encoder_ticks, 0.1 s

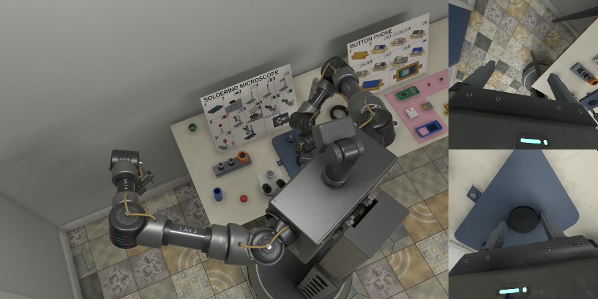R joints 61 36 -115 125 -66 -43 136, 275 -241 31, 0 0 -100, -62 79 0, 70. L joints 108 42 -122 88 -71 14 135, 564 387 280, 0 0 -100, 0 -100 0, 110. Torso joints 827. Base. Camera -78 464 1704, 34 -27 -90, -70 -71 -6
2745,2463,741,3466,1296,1563,3597,70,3278,2523,662,3045,1240,2210,3579,110,827,0,0,2048

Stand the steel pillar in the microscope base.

2762,2462,740,3489,1275,1570,3622,70,3270,2541,669,3074,1262,2200,3561,70,827,0,0,2048
